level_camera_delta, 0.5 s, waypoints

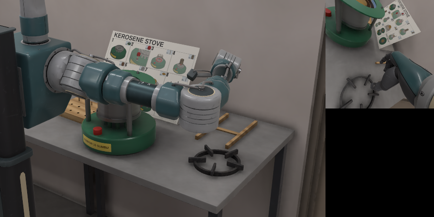R 140 686 1518, 1 100 -2, -36 2 93, 49, tips 15 3 125, 15 90 126, 6 44 74, -10 40 66, -21 40 59. Base. Camera 840, 0 40 91, 100 -1 0

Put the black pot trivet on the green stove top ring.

R511596498501503501501t500500500i500500500m500500500r500500500l499500500 B500500500
